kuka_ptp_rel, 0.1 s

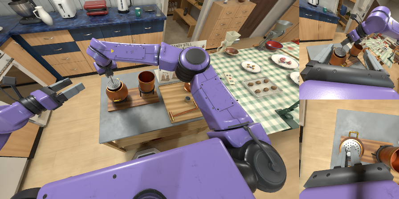R joints 104 -1 82 67 62 85 27, 595 111 1037, 41 13 -90, 31 -95 0, 15. L joints 138 111 49 139 101 33 -19, 462 229 1129, 69 -70 -19, -65 -72 24, 94. Torso joints 746. Base. Camera 118 -15 1448, 52 -12 -84, -23 -97 0

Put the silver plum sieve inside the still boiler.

R: PTP_REL {A1 -0.40, A2 -0.02, A3 -0.17, A4 0.07, A5 -0.22, A6 -0.36, A7 0.31}
R: GRIP(0.0)
L: PTP_REL {A1 0.01, A2 0.01, A3 -0.02, A4 -0.03, A5 0.04, A6 0.01, A7 -0.06}
